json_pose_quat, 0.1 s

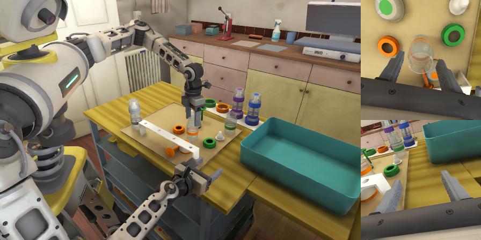R 463 58 61, 72 67 -19, 69 -73 0, 72. L 431 296 107, 0 0 -100, 41 -91 0, 60. Base. Camera 337 -503 603, 4 85 -53, 100 -6 -2
{"right": {"position": [0.463, 0.058, 0.061], "rotation": [0.236, -0.716, -0.284, -0.593], "gripper": 0.072}, "left": {"position": [0.431, 0.296, 0.107], "rotation": [0.000, 0.978, 0.211, -0.002], "gripper": 0.060}, "base": [0.000, 0.000, 0.000]}

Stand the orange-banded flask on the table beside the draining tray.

{"left": {"gripper": 0.037}}
